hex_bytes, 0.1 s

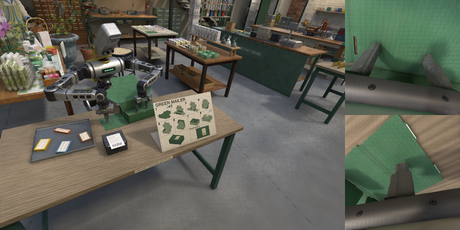R -400 770 1021, 4 100 8, -98 5 -17, 0. L -190 791 1227, -4 100 5, -81 0 -59, 75. Base. Camera 806, 4 56 83, 100 -7 0

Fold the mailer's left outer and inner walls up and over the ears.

86C8F882F79884E5F2FFF800800800800800800514800800800
